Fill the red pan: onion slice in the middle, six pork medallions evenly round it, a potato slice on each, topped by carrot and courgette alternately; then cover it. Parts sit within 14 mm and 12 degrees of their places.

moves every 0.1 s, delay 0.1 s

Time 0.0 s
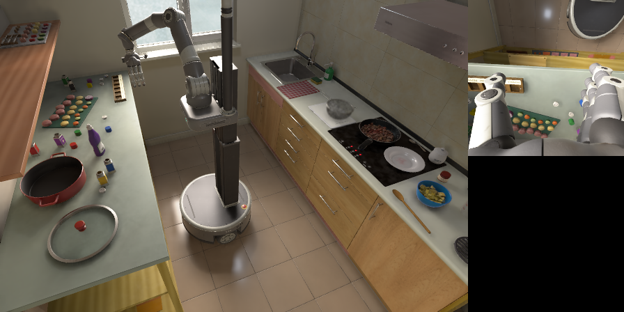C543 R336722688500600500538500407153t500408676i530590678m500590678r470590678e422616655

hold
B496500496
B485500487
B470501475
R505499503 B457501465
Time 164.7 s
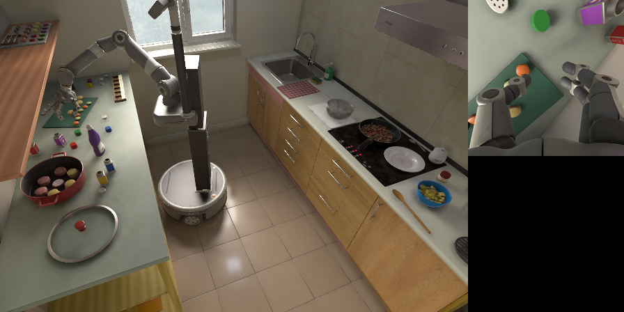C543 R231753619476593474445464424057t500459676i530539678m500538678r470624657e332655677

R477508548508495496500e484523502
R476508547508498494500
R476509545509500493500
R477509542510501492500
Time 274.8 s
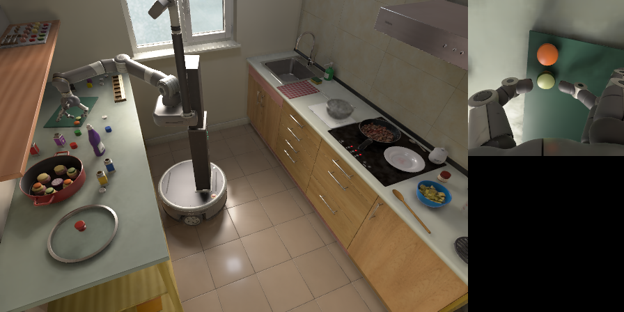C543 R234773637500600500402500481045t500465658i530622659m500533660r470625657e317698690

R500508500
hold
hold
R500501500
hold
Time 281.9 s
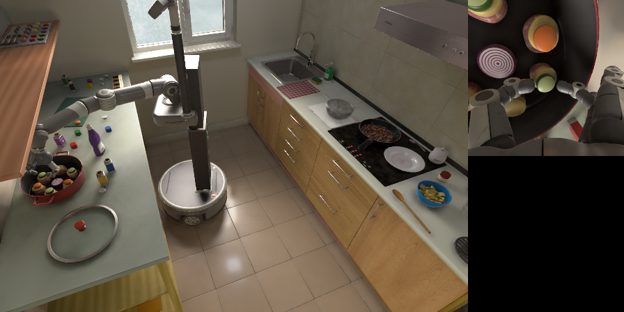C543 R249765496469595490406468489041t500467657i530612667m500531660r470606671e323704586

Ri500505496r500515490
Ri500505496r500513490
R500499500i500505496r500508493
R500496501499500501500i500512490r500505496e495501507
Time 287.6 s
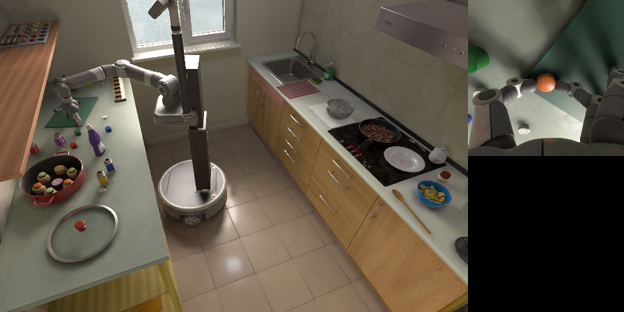C543 R238774626499600501433499574031t500472658i530615665m500526660r470615664e315706688

R502491493499498500500i500493504
R505489484500496502500i500495503m500496498r500496503e499497497
R509486473500493504500r500496503e498496495
R513483462501490506500e497493492
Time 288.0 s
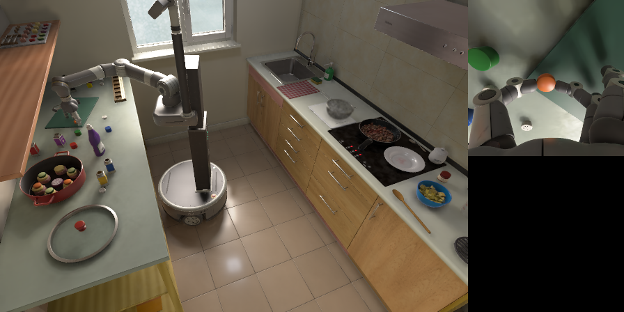C543 R240770621497600500429498571030t500472658i530606670m500526660r470608669e315704687

R515480455501488507500e495489487
R516480453501487507500e494489484
R515481452501487506500e493489480
R515482451502488506500e492488475
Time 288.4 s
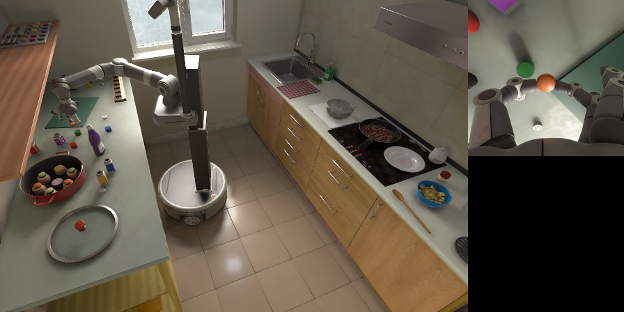C543 R245763604488599501420490558030t500472658i530606670m500525660r470605671e313700682

R515484450502488507500e492487472
R516487450502488506500e493489471
R515489450502488506500e493491468
R515490449502488506500e493491464
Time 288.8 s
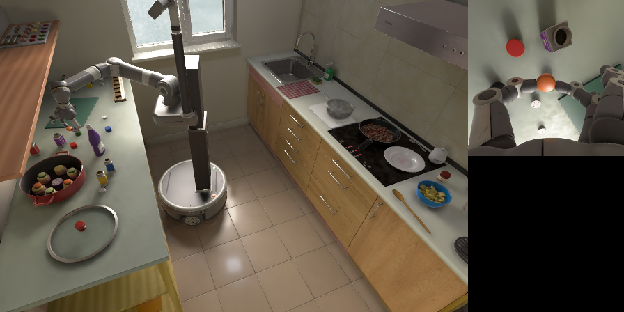C543 R252756582478598501411480542030t500472658i530606670m500525660r470605671e309695670

R515492448503488505500e494492461
R513493449503488505500e496492459
R511494448503488506500e498493458
R511495448503488506500e500493457
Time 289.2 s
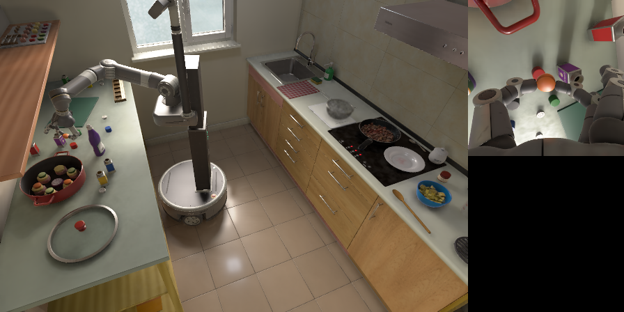C543 R257752559470595501407471524030t500472658i530606670m500525660r470605671e307691653

R510496447504488506500e502494454
R509497447504488506500e504497452
R508498447504489506500e507498451
R507498448504489506500e510498451
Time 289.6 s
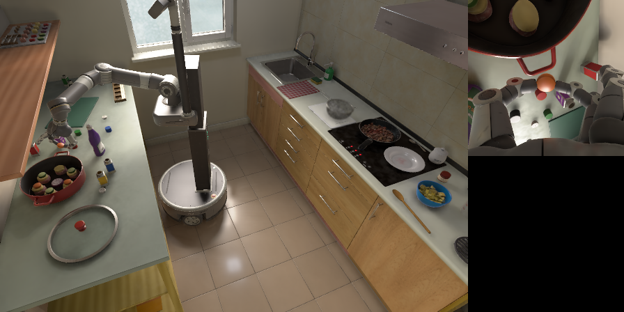C543 R262750533461592501408461502030t500472658i530606670m500525660r470605671e309688626

R506498454504490505500e512498455
R505499464504492504500e511501462
R502501477503495503500
R501505489502497501500
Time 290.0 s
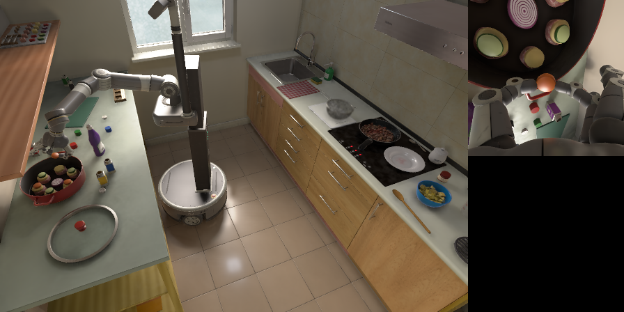C543 R264750514455589502411456487030t500472658i530606670m500525660r470605671e314688609

R500505497
hold
R500500501
hold
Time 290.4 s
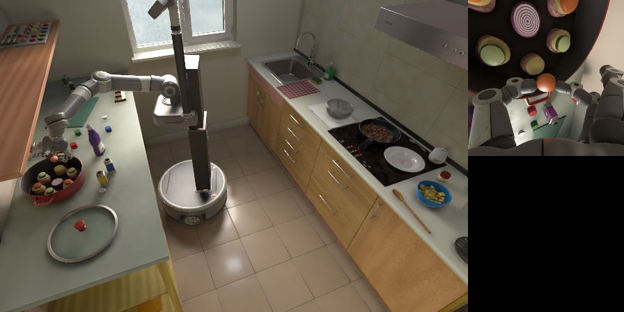C543 R264751512455589502412456485030t500472658i530606670m500525660r470605671e314688608

hold
R500505500500499501500
R500511500
R499517501
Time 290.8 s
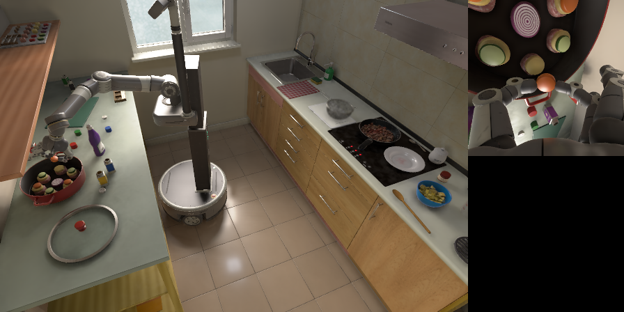C543 R265753512454589502412455484030t500472658i530606670m500525660r470605671e313690608

R499522501
R500522500
R500518500e497512498
R500513500e498509499
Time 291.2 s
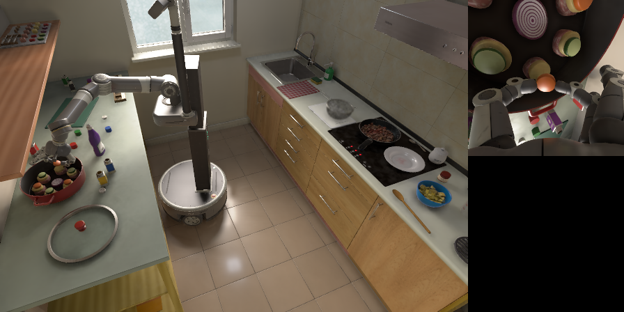C543 R264762512454589502412455484030t500472658i530606670m500525660r470605671e312694608

R500509501e498507499
R500503500500500500500
hold
hold
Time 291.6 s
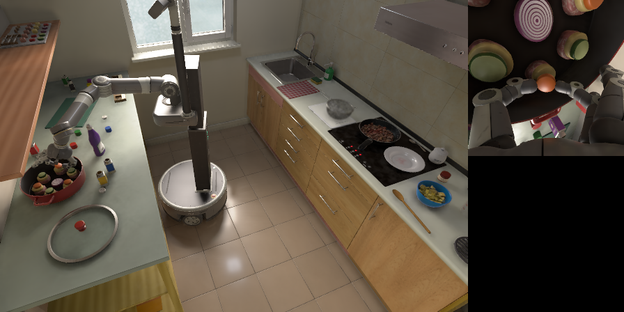C543 R264765512454589502412455484030t500473657i530606670m500526660r470605671e312696608

hold
Rt500501500m500497499
Rm500499500
Rt500499500m500501500
Rt500498500m500502500
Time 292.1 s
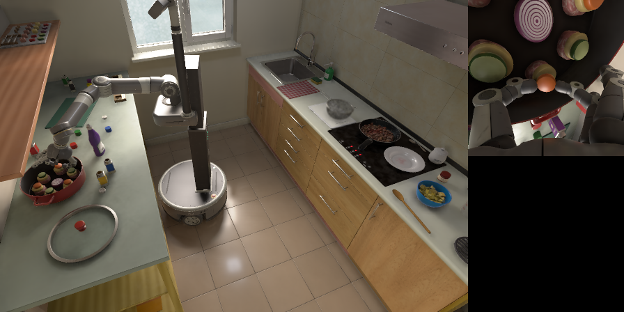C543 R264765512454589502412455484031t500473657i530606670m500526660r470605671e312696608

Rt500496500m500503499
Rt500496500
Rt500496500m500502500
Ri500506496r500506496
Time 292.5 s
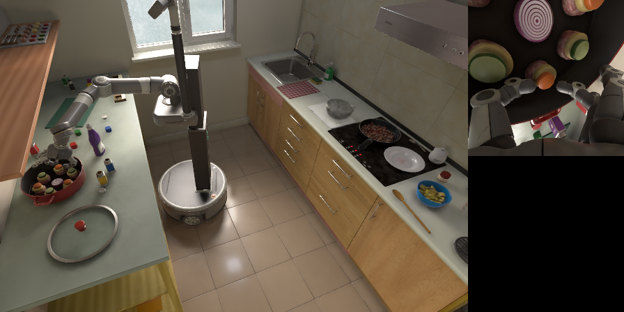C543 R264765512454589502412455484037t500469657i530606670m500529659r470605671e312696608

Ri500512492r500513491
R501496500t500499501i500515490r500515490
R502492499500500499500i500512491m500501500r500512491
R505487495498499497500i500507494r500507494
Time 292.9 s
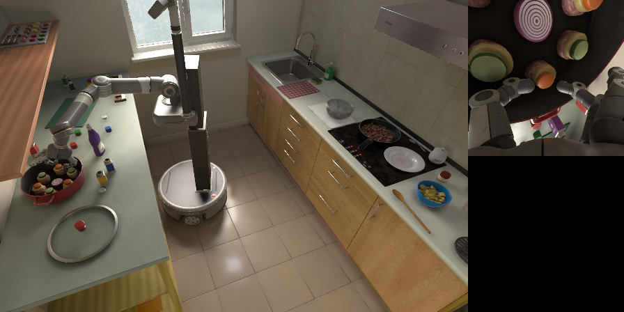C543 R264764512454589502412455484040t500467657i530619662m500530660r470619662e312696608

R509484490494499496500i500504497
R514482485491500494500r500504496
R519479481488502493500r500505496
R524479478486504493500e497505505
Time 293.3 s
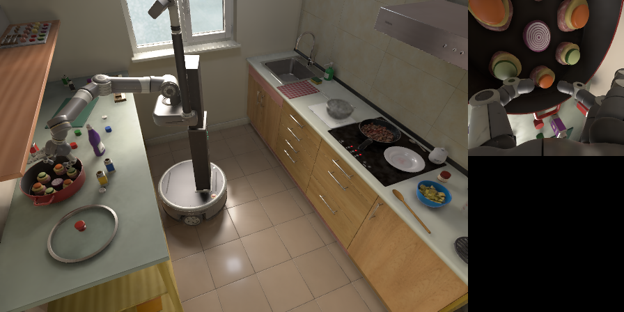C543 R269757507461592492409460488041t500467658i530624657m500531660r470621660e312694609

R526480477485504494500e496509505
R526482477485504494500r500501499e496510505
R526484477485504493500i500500499e496511504
R527486478486503492500e496515505
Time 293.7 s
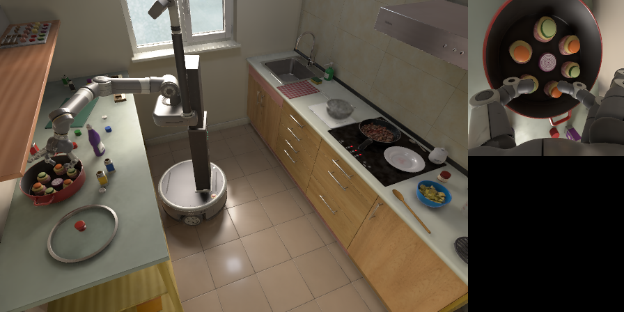C543 R281748496469591474405468503041t500467658i530624657m500531660r470625657e311697611

R525488479486502492500i500501499
R521490482487502492500
R518491485489502493500
R512494489492501495500
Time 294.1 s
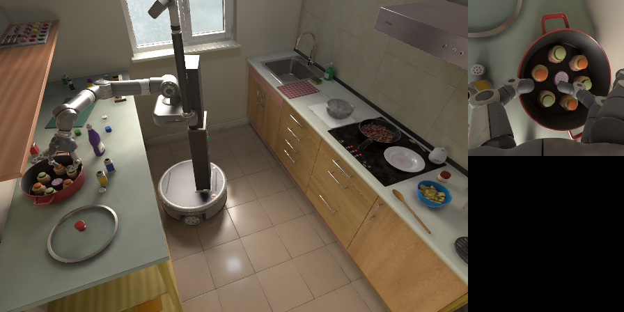C543 R292743487478588458403481512041t500467658i530625656m500531660r470625657e309703612

R508497493495500497500
hold
R501499500499500499500
hold
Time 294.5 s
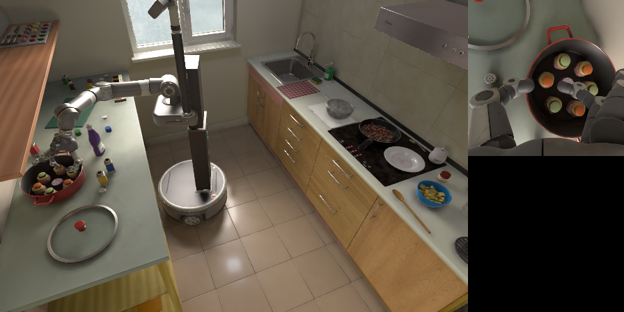C543 R295741484481586452402486513041t500467658i530625657m500531660r470625657e309706613

hold
Rm500500501
Rt500493507m500507507
Rt500476518m500525517
Rt500454519m500546518
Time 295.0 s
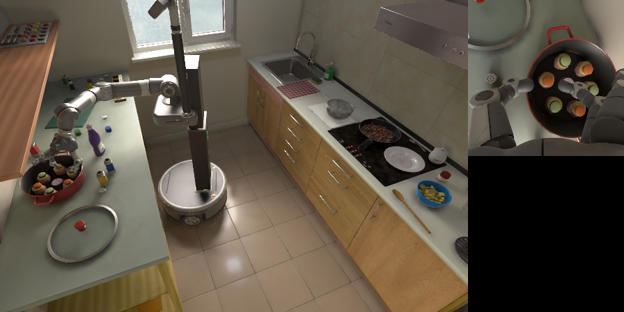C543 R295741484481586452402486513049t500463662i530625657m500535665r470625657e309706613

Rt500452512m500549510
Rt500467503
Rt500483498m500515498
Rt500491497
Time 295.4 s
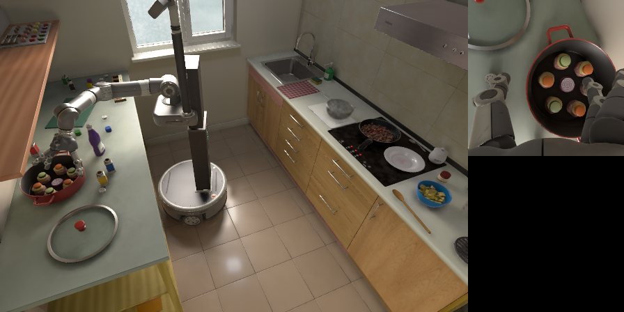C543 R295741484481586452402486513151t500414678i530625657m500588679r470625657e309706613

Rt500495498
Rt500501499m500496500
R500498500t500510499m500488500
R500496500t500511500
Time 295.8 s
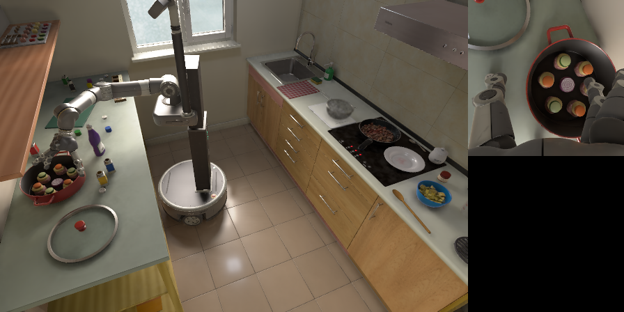C543 R295741484481586452402486513148t500413677i530625657m500584679r470625657e309706613

R501495499t500510499m500490499
R502496498t500508499m500490499
R504498495t500507500m500489500
R505499491499501500500t500506500m500488500
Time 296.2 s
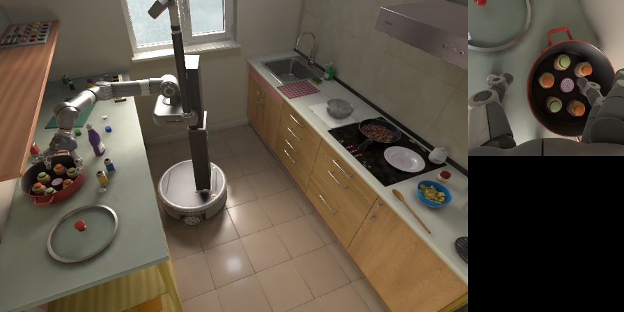C543 R295740483481586452402486513125t500423676i530625657m500572678r470625657e309705612

R508499487t500507500m500488500e504503489
R510500485499501500500t500507499m500488500e505503486
R512500481499502500500t500508499m500488500e507502484
R514500478498502500500t500508499m500488500
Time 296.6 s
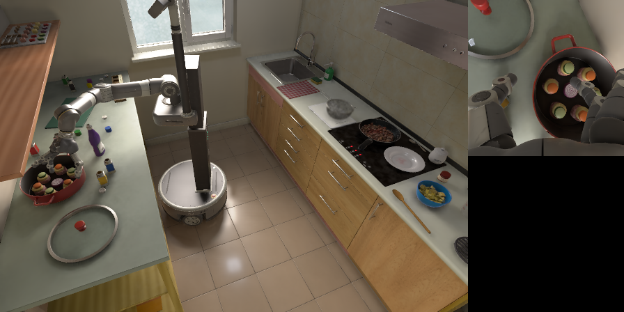C543 R299739477481585451402487515103t500431676i530625657m500557678r470625657e311706607

R515501477498502500500t500509500m500488500
R514501477498502500500t500509500m500488500
R515501477498502500500t500510500m500490500
R516501477497502500500t500510500m500495500e511504479
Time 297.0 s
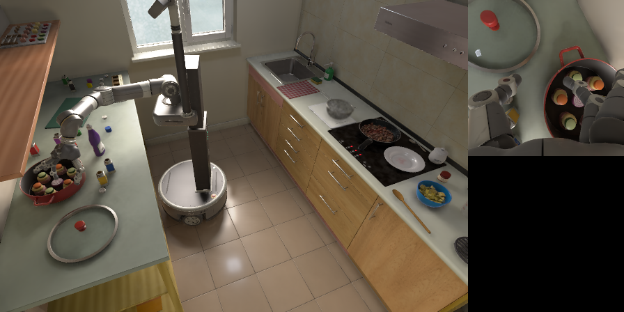C543 R305740467480584450403487519079t500441676i530625657m500543678r470625657e315706598

R516502477497502500500t500510500m500496500e511505481
R515502477498502500500t500512500m500498500e513503479
R515501477498502500500t500512500
R516503477497502500500t500501500i500499501m500496499r500499501
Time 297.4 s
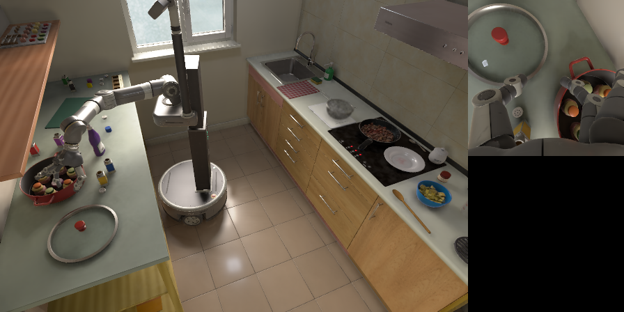C543 R312741456478583448403489522063t500453676i530625657m500538678r470625657e320707589

R515503477497502500500t500502500i500493506m500493499r500495504
R515503478498502500500i500500501m500499500r500499500
R516503477498502500500t500505500i500498501m500497500r500498501
R516504477498502500500t500503500i500504497m500504501r500503497e518505480
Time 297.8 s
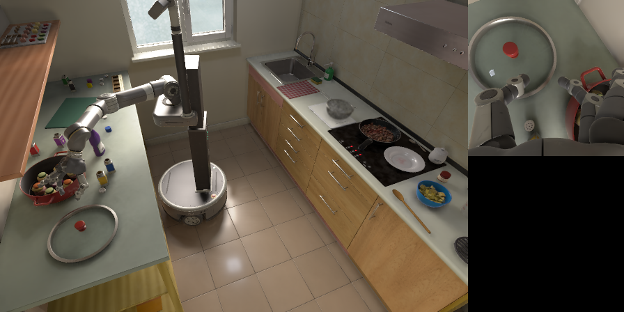C543 R319742446477581446404490525056t500456676i530622659m500534678r470622659e327707581

R516504478497502500500t500504500
R515504478497502500500
R515504478498502500500
R516504478498502500500e521496482
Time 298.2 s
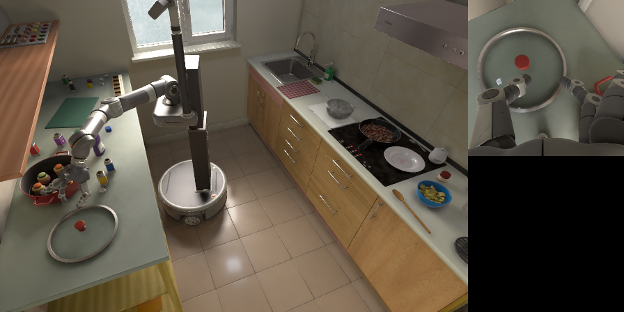C543 R325744436476580444405491529055t500459676i530624657m500537678r470624657e335708572

R516505477497502500500e521497483
R515505478497502500500
R513506480498501500500
R512505483498501500500
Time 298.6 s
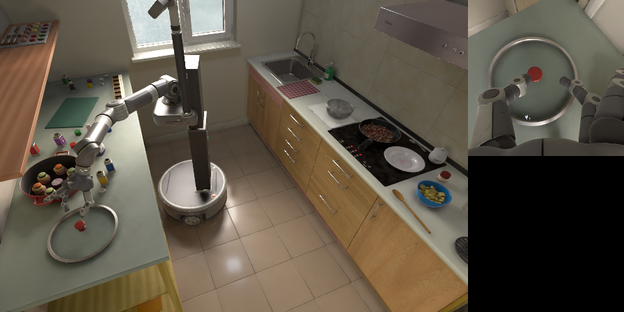C543 R332746425475578443405492532055t500460676i530624658m500538678r470624657e345707564

R509505486498501500500
R507505490498501500500
R504506494
R502507497499501500500
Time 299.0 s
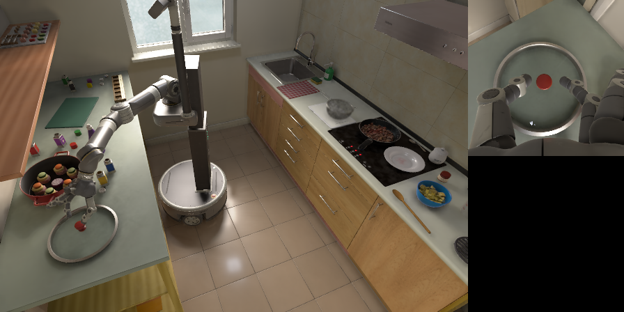C543 R336749420474577441406493533055t500460676i530624658m500538678r470624657e354708559

R500508499499501499500
R500510500
R500509501
R500506501
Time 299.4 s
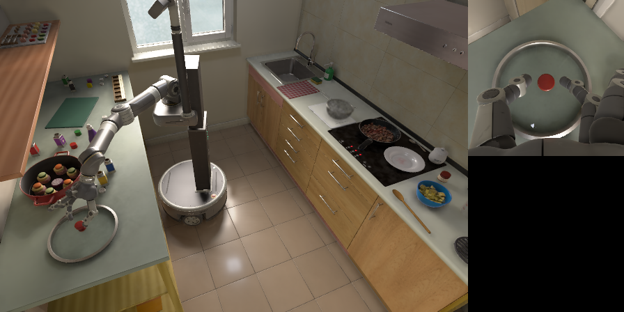C543 R336753419474577441406494534055t500460676i530624658m500538678r470624657e354710558

R500503500
R500501500
hold
hold
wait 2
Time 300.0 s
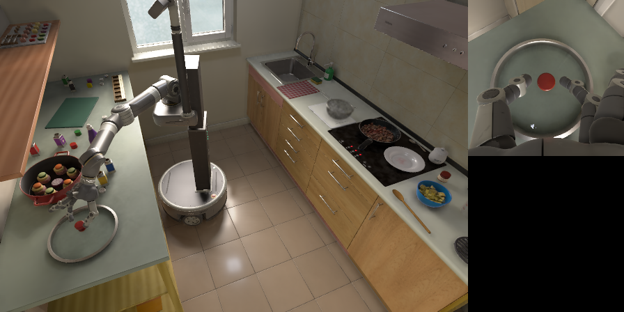C543 R336754419474576441406495534055t500460676i530624658m500538678r470624657e354711558

R499504501
R498509501
R498513501
R499515501
R500512501
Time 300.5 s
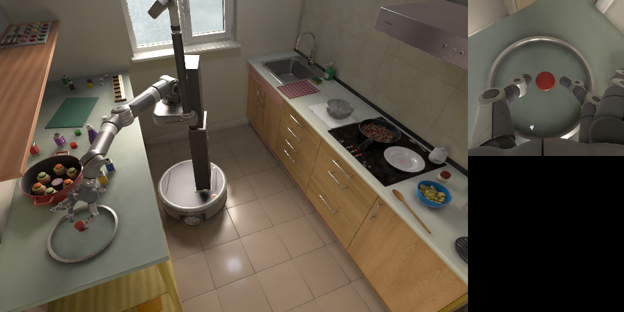C543 R335758419474577441406495534055t500460676i530624658m500538678r470624657e353713559

R500508500e501508500
R500504500
hold
hold
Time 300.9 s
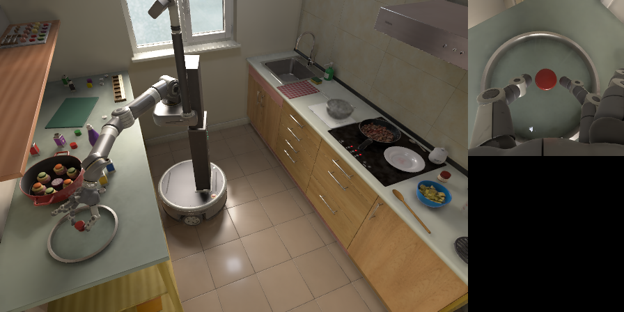C543 R335762419474577441406495534055t500460676i530624658m500538678r470624657e353716559

Rt500504500m500495500
Rt500512500m500488500
Rt500512500m500488500
Rt500512500m500494500
Rt500504498i500499500m500492497r500499501
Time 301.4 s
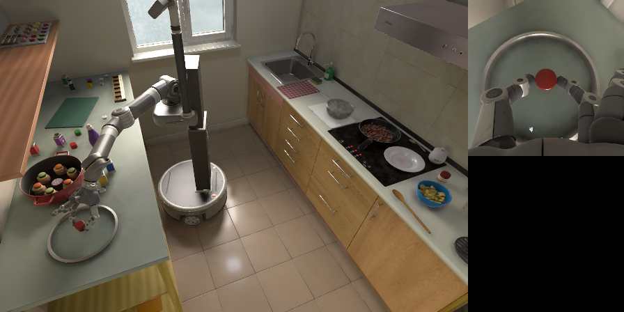C543 R336762419474576441406495534038t500468676i530624658m500529679r470624657e353716559

R499499500500501500500t500510496i500496503m500481493r500497503
Rt500517493i500493506m500470488r500494505
R500499501i500493505r500492506
Rt500519494i500494504m500471489r500492506
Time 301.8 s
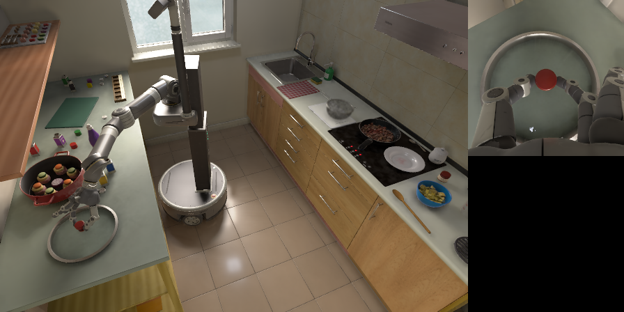C543 R335762419474577441406494534035t500469675i530616665m500527678r470620660e353716559

Ri500495503r500492506
Ri500499501r500492505
Rr500492505
Ri500503498r500492505
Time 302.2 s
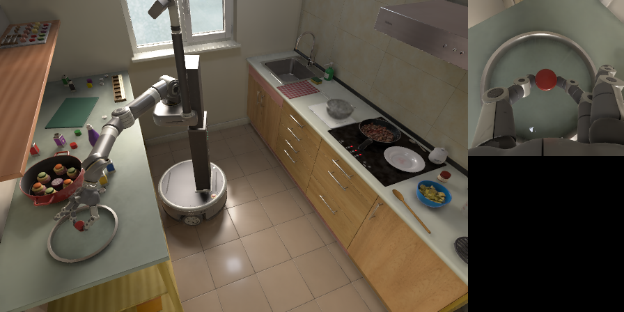C543 R335762419474577441406494534035t500469675i530605672m500527678r470612667e353716559

R501497500r500493504
R501495500r500493504
R501491501r500493504
R500487501
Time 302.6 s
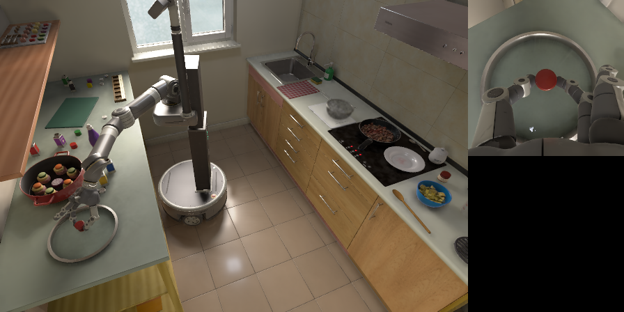C543 R335762419474577441406494535035t500469675i530606672m500527678r470603672e353716559

R500484501r500494503
R501484501
R501485502
R500488502
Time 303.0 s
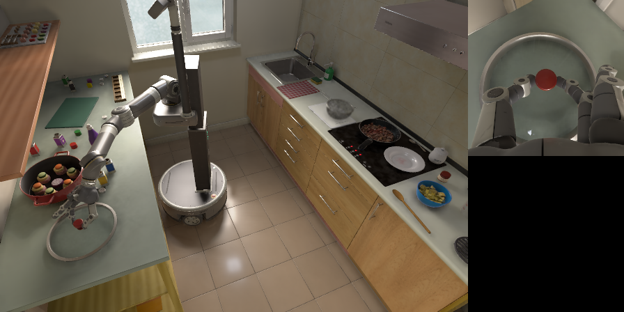C543 R335758419474577441406495535035t500469675i530605672m500527678r470596675e353713558

hold
R501495502
hold
hold
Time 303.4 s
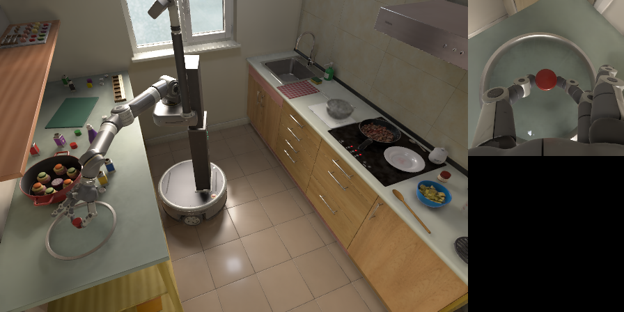C543 R335756419474577441406494534035t500469675i530605672m500527678r470595676e353712559

hold
hold
hold
R501495502
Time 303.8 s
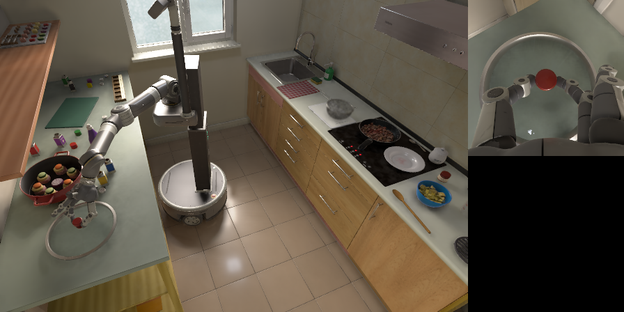C543 R335756419474577441406494535035t500469675i530605672m500527678r470595676e353712559

hold
hold
hold
R501491502
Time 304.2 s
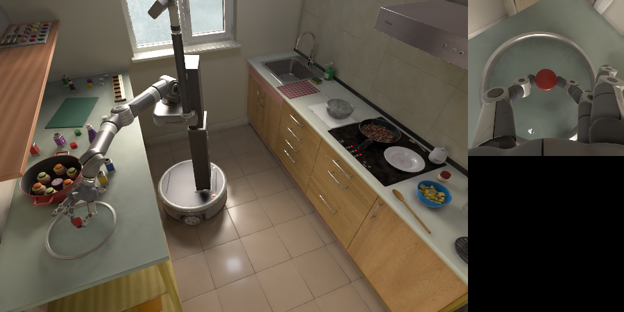C543 R335755419474577441406494534035t500469675i530605672m500527678r470595676e353712559

R501485502
R500481502
R498481504
R494480509500500501500
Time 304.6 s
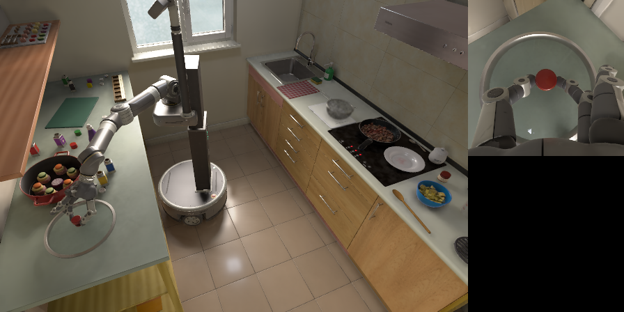C543 R335751420474577441406495534035t500469675i530605672m500527678r470595676e353709559

R488479514501501501500e487493509
R482477521501504500500
R478476525500506499500
R474478529500507499500
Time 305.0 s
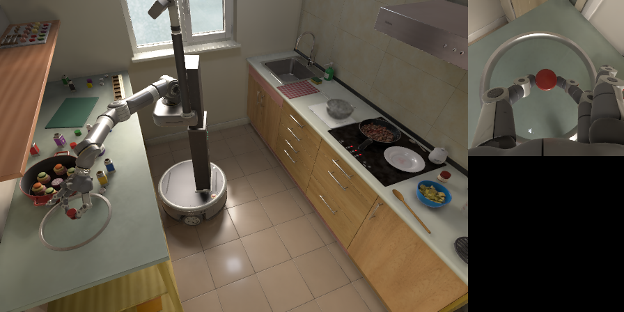C543 R331744425472577443407494537035t500469675i530605672m500527678r470595676e348706562

R473481532500508499500
R473485532500508499500e475492521
R473486532501508499500
R473488533501508498500e479486524
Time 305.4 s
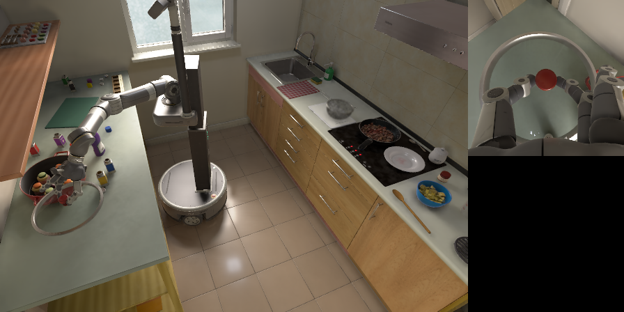C543 R317736439466577447413495549035t500469675i530605672m500527678r470595676e333701574

R473489534500508499500e478485527
R472491534500508500500e480489526
R472492533500508499500
R473493532500508499500
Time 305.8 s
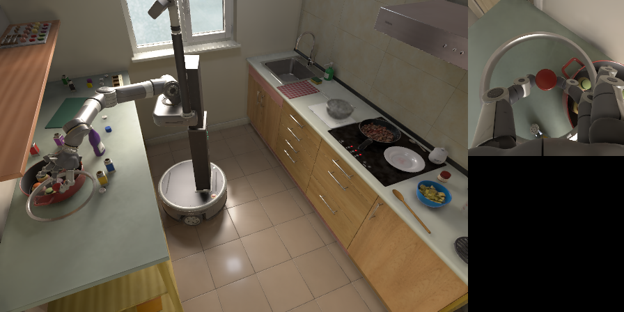C543 R306733452461578451419496558035t500469675i530605672m500527678r470595676e326697583

R473493533500508500500
R473494534500508500500
R473495533499508500500
R472497533499508500500e486501525
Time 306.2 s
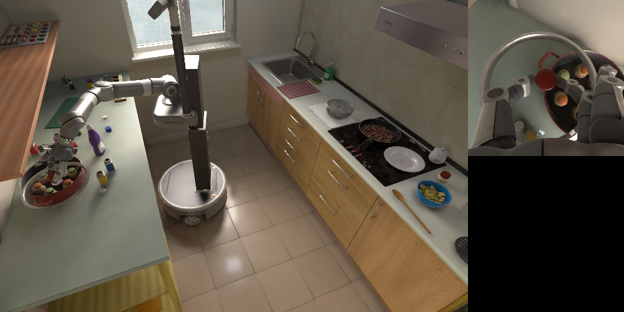C543 R292732468455578456427497569035t500469675i530605672m500527678r470595676e317694598

R472497533499507500500
R472498533499507500500
R474497532500508500500
R477498529501505501500
